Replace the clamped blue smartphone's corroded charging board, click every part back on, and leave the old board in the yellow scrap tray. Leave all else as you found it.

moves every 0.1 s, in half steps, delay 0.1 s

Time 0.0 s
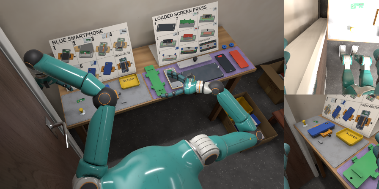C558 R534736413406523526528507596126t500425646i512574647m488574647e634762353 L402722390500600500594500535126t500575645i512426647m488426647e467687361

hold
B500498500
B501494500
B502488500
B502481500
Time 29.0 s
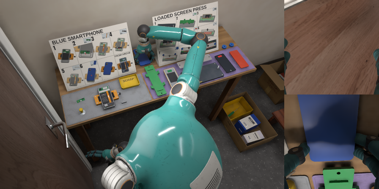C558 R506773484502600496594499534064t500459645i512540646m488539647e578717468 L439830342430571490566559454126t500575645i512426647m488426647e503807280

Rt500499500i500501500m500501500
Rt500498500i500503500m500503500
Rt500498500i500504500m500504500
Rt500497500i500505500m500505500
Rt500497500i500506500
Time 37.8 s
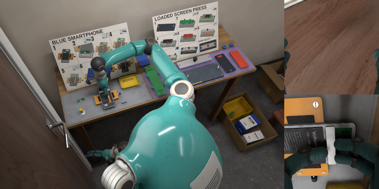C558 R450772428500600500467500594007t500487629i512511630m488511631e513724465 L439830342430571490566559454126t500575645i512426647m488426647e503806279

Rt500499500i500499500m500499499
Rt500502498i500497498m500497498
Ri500496498m500496498
Rm500496499
R502498499503500501500i500497499m500497499
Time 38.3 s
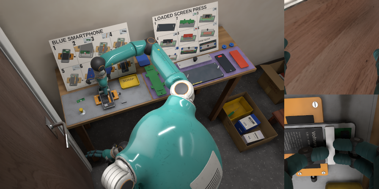C558 R450772428500600500467500594005t500488629i512510630m488510630e513724465 L439830342430571490566559454126t500575645i512426647m488426647e503806279

R501494497507500502500
R501490497
R501488497503500501500
R500492500
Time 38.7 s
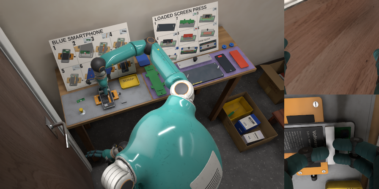C558 R450771428499600503467497594005t500488629i512509631m488509631e513723465 L439830342430570490566559454126t500575645i512426647m488426647e503806279

R499494503
hold
R500496500
R500496500
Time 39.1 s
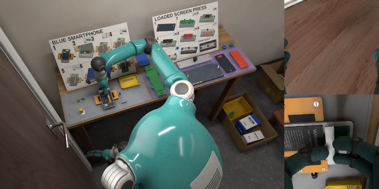C558 R450770428499600503467497594005t500488629i512509631m488509631e513722465 L439830342430571490566559454126t500575645i512426647m488426647e503806279

R500496500
R500496500
R500496500
R500496500496500499500
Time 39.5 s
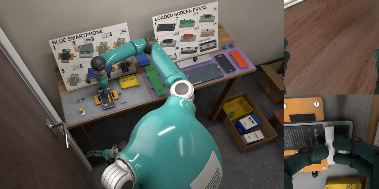C558 R450769428499600503467496594005t500488629i512509631m488509631e513722465 L439830342430571490566559454126t500575645i512426647m488426647e503806279

R500496500493500498500
R501498502
hold
hold
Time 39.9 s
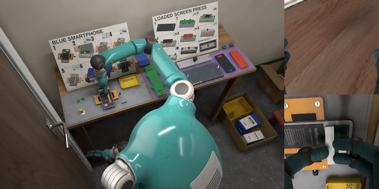C558 R450768428500600500467500594005t500488629i512509631m488509631e513722465 L439830342430571490566559454126t500575645i512426647m488426647e503806279

hold
R487492498500506500500
R472486496500512500500
R458490494500522500500
R450498494500530500500
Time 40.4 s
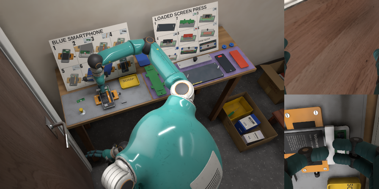C558 R446766427500600500473500596005t500488629i512509631m488509631e511721464 L439830342430570490566559454126t500575645i512426647m488426647e503806279

R448502495500536500500
R450502494501536502500
R452510494501536502500
R454518493500534500500
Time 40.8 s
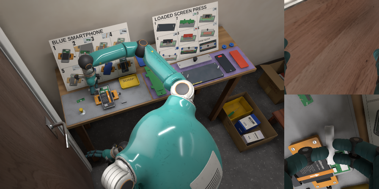C558 R435767426500600500498500600005t500488629i512509631m488509631e502721458 L439830342430570490566559454126t500575645i512426647m488426647e503806279

R465532496500528500500
R480540498501520502500
R494534500501512502500
R497520499
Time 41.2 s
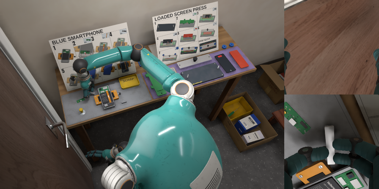C558 R429774425500600500517500598005t500488629i512509631m488509631e497724454 L439830342430571490566559454126t500575645i512426647m488426647e503806279

R499512498
R500508500
R501504502
hold
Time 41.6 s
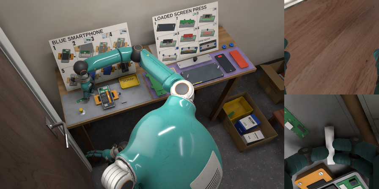C558 R428776425500600500518500598005t500487629i512509630m488509631e497726454 L439830342430571490566559454126t500575645i512426647m488426647e503806279

hold
Rt500502499i500499499m500499500
Rt500501500i500501500m500500501
Rt500498500i500502500m500502500
Rt500497500i500503500m500503500
R500502500t500495500i500505500m500505500
Rt500491501i500509500m500510500
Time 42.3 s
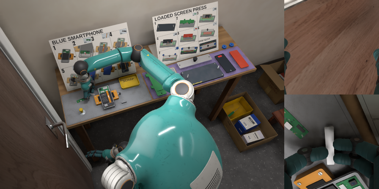C558 R428776425500600500518500598006t500487629i512510630m488509631e497726454 L439830342430571490566559454126t500575645i512426647m488426647e503806279

Rt500487501i500511500m500511500
hold
Rt500497500
R500500500
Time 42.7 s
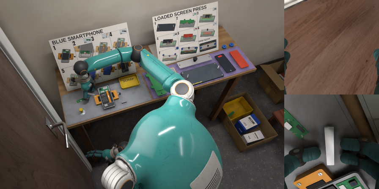C558 R428776425500600500518500598029t500475630i512521630m488520631e497726454 L439830342430570490566559454126t500575645i512426647m488426647e503806279

Rt500503500
hold
R500498500
R500492500
R502482499500498500500
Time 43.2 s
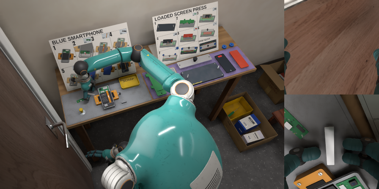C558 R428776425500600500518500598029t500476629i512523631m488522631e497726454 L439830342430571490566559454126t500575645i512426647m488426647e503806279

R503472497500496500500
R517468486500490500500
R538470474500482500500
R551478463500474500500
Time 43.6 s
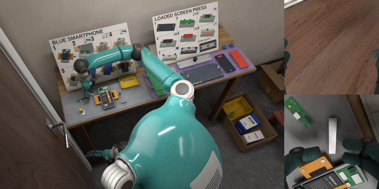C558 R431770423500600500513500599029t500476629i512523631m488522631e498723455 L439830342430571490566559454126t500575645i512426647m488426647e503806279

R555490460499468498500
R555498460499468498500
R555500462499468498500
R555500462500468500500e516496512
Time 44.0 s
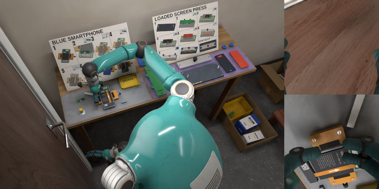C558 R443768415500600500490500599029t500476629i512523631m488522631e502722458 L439830342430571490566559454126t500575645i512426647m488426647e503806279

R557500459500470500500e516494512
R553498461499474498500
R541498469497482499500
R526500482497490499500
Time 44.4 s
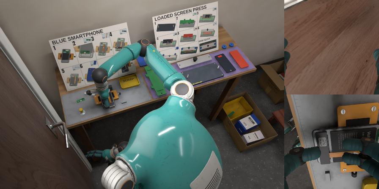C558 R454768406500600501469499595029t500476629i512523631m488522631e505721460 L439830342430570490566559454126t500575645i512426647m488426647e503807280

hold
R501500497
hold
hold
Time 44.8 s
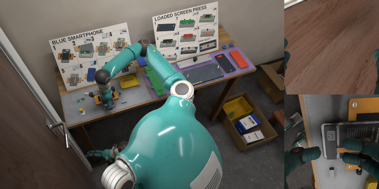C558 R457768405500600500467500594029t500476629i512523631m488522631e505722461 L439830342430570490566559454126t500575645i512426647m488426647e503807280

R500508500
R500516500
R500518500
R500514500
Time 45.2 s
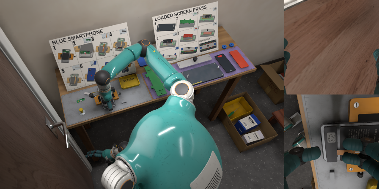C558 R457770405500600500467500594029t500476629i512523631m488522631e505723461 L439830342430571490566559454126t500575645i512426647m488426647e503807279

R500510500
R500508500
hold
hold
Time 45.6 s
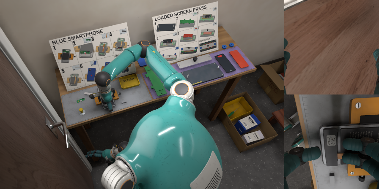C558 R457772405500600500467500594029t500476629i512523631m488522630e505724461 L439830342430571490566559454126t500575645i512426647m488426647e503807279

Rt500504500i500496500m500496500
Rt500505500i500495500
Ri500495500m500496500
Rt500503500i500495500m500496501
Rt500502500i500495500m500496501
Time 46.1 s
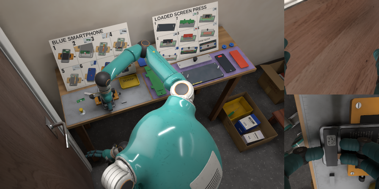C558 R457772405500600500467500594021t500481630i512518630m488519630e505724461 L439830342430571490566559454126t500575645i512426647m488426647e503807279

Rt500503500i500495500m500496501
Rt500503500i500495500m500495500
Rt500504500i500495500m500495500
Rt500504500i500501500m500495500
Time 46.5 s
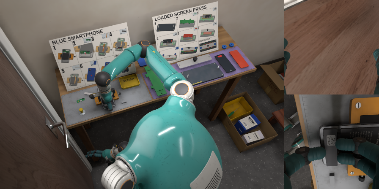C558 R457772405500600500467500594013t500484630i512513631m488514630e505724461 L439830342430570490566559454126t500575645i512426647m488426647e503807279

Rt500499500i500501500m500498500
Rt500502497i500497498m500497498
Rt500502498i500496498
hold
R501496497t500503499
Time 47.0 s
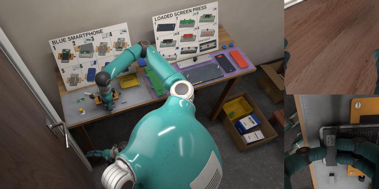C558 R457772405500600500467500594011t500485629i512513630m488512630e505724461 L439830342430571490566559454126t500575645i512426647m488426647e503807279

R499494498
R499490498i500496499m500497499
R500492500
R500492500
